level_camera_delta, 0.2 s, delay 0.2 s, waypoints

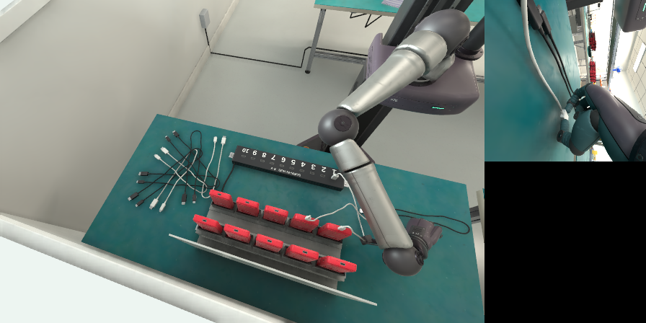R 516 753 96, 62 75 -22, 42 -9 90, 4, tips 16 33 106, 18 60 108, 7 44 65, -10 41 58, -21 41 53. Base. Camera 754, -5 89 45, 100 6 0

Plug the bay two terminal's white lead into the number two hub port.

R502476500500501500498t501500500i501496498m500500501r500500499l501499500 B500500500
